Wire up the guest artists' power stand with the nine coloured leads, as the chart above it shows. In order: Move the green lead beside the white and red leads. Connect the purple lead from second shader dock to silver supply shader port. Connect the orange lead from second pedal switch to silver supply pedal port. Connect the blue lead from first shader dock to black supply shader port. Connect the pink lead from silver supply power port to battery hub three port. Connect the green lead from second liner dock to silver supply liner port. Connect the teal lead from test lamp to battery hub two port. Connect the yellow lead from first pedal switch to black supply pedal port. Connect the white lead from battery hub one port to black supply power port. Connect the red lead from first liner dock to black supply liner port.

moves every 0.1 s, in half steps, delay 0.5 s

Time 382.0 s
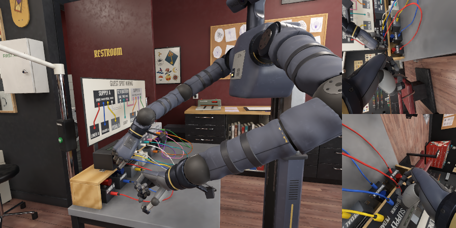C509 R445579425451574545475538411001t518535607i519557608m506545563r490543556l478542551e514511491 L473586370430568478537507407008t518469606i518437608m506457574r490460566l478461559e572510327

R487502505533500494500
R487502505531500493500
R488500508508500501500
R488500513484500508500e492506540
R488500513469500511500
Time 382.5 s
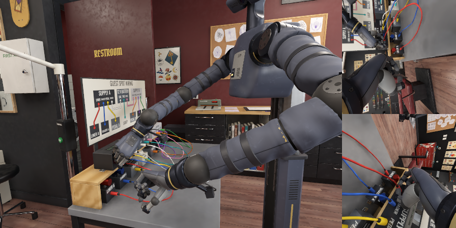C509 R445578426447578534474523406001t518535607i519557608m506545563r490543556l478542551e514514497 L473586371430568478537507407008t518469606i518437608m506457574r490460566l478461559e572510327

R487500512471500512500
R487500512495500507500
R488502508522500500500
R487502505534498496500
R487502505534498496500
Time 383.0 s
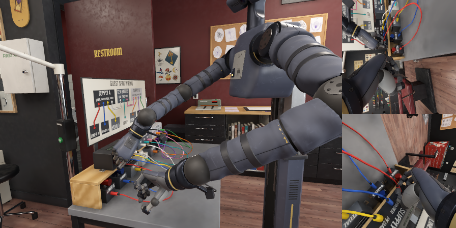C509 R445578425446575538474529408001t519535607i519557608m506545563r490543556l478542551e513513497 L473586370430568478536507407008t518469606i518437608m506457574r490460566l478461559e572510327

R488500508522500498500
hold
hold
hold
R493500506t500520487i503482488 L504490502500502500500
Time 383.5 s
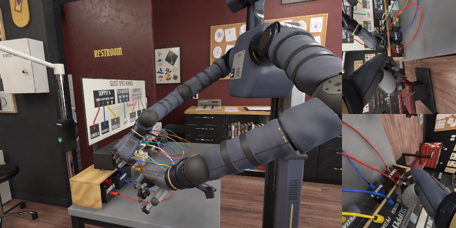C509 R444579426444571543475535410001t518535607i519557608m506545563r490543556l478542551e513511491 L473586370430568478537507407008t518469606i518437608m506457574r490460566l478461559e572510327

R497500503t500507496i501493496 L509478499500504500500
R499500502t500499500i500501500 L514464497500508500500
R502498501t500498500i500502500 L517454496500510500500
R503494497t500496500i499504500 L520448493500510500500
R509490495t500495500i499504500 L522450494500510500500
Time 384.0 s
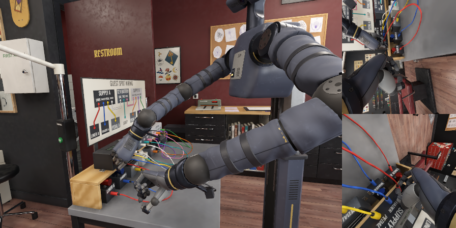C509 R444579426445569547476541412001t519535607i519557608m506545563r490543556l478542551e514510489 L473586370430568478536507407008t518469606i518437608m506457574r490460566l478461559e573509327

R524480495500502500500t500498500i499504500m500500502r500499501l500499501 L519456495500508500500
R540470501497504501500m500499506r500500503 L514464497500508500500
R562468517496506505500m500500506r500499504l501498505 L507478499
R579472539493508506500i500500499m500500506l501499503e490514582
R580482563493510508500t499501499m500499505r501497504l501498503e498516596
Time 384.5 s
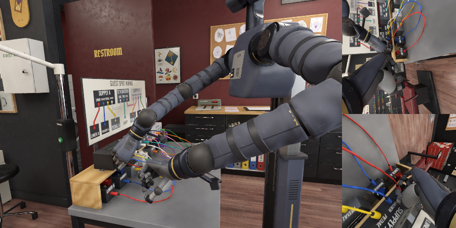C509 R444578426445568548475541412006t518532607i519560608m506545563r490543556l478542551e514510489 L477575370429568483529507405008t518469606i518437608m506457574r490460566l478461559e577499322

R568492582493512508500m500499504r500498504l501499503e507518600
R562498592493512506500m500500502r500499505
R558500597493512506500m500500501r500500502 L502500501
R557500599493512506500r500500502l500500502
R557500599493510506500m500500501
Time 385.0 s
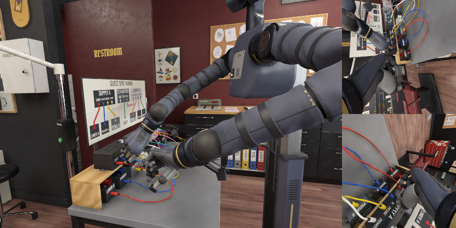C509 R461570432444568547469536412008t518531607i518563608m506544572r490541561l478539555e512513507 L480569369428568486525507403008t518469606i518437608m506457574r490460566l478461559e579495320

R557502599493510506500e538504598
R557502599493512506500l500501501e543500595
R555500598493512508500e551498592
R558500597493512508500e558494591
R556500596493510506500e563488588
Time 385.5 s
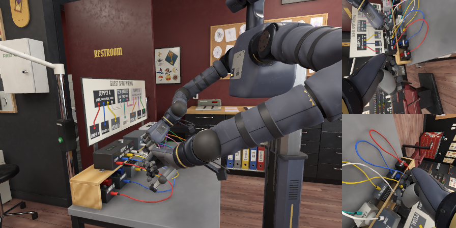C509 R475569455445568548459527413007t517532606i518563608m506543574r490540566l479538559e518518534 L480569369428568486525507403008t518469606i518437608m506457574r490460566l478461559e579495320

R555500598493510506500e568480588
R555500598493510508500e575474582
R555500598493512508500e578466579
R551502598493512506500e580456574
R544504598493510506500e580446569
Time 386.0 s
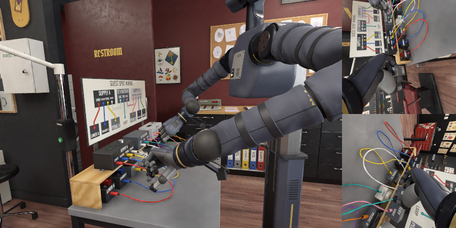C509 R490569481445568548449517416007t517532606i518563608m506543574r490540566l478539560e533516560 L480569369428568486525507403008t518469606i518437608m506457574r490460566l478461559e579495320

R539506600493510508500e580438563
R538508602493510508500e578432553
R547504601493510508500
R555500598493510506500
R566496592493510506500
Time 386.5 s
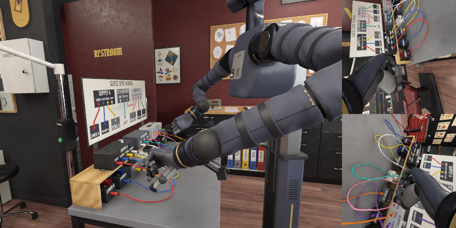C509 R506570510445569548440507421007t517532606i518563608m506543574r490540566l478539560e554505581 L480569369428568486525507403008t518469606i518437608m506457574r490460566l478461559e579495320

R569494584493510506500
R556494568495508507500
R541494549496506505500
R520496525
R507500509
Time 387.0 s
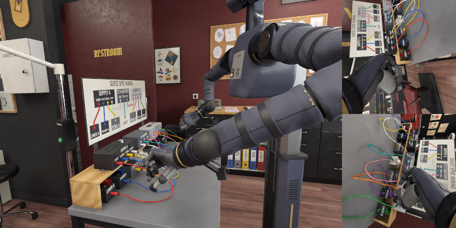C509 R519570536445568548432498426007t517532606i518563608m506543574r490540566l478539560e574486592 L480569369428568486525507403008t518469606i518437608m506457574r490460566l478461559e579495320

hold
hold
hold
hold
hold
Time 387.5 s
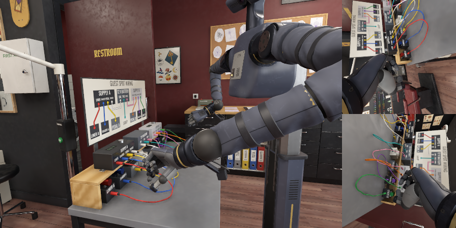C509 R529569547445568548430493429007t517532606i518563608m506543574r490540566l478539560e581476594 L480569369428568486525507403008t518469606i518437608m506457574r490460566l478461559e579495320

hold
hold
hold
hold
hold
